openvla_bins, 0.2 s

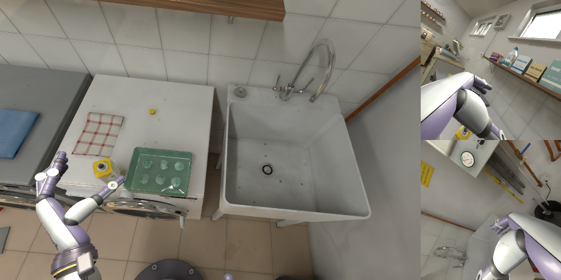R 85 274 354, 20 -79 58, 86 42 28, 106, tips 16 -12 136, 28 115 137, 5 116 138, -18 116 134. L -254 66 415, 20 -69 69, 92 38 12, 106, tips 17 12 136, 28 -115 137, 6 -116 138, -18 -116 134. Camera 1593, 6 -47 -88

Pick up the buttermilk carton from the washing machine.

128 128 128 128 128 128 255 128 128 128 128 128 128 128 128 128 128 128 128 123 136 143 118 124 100 255 128 128 128 128 128 128 128 128 128 128 128 128
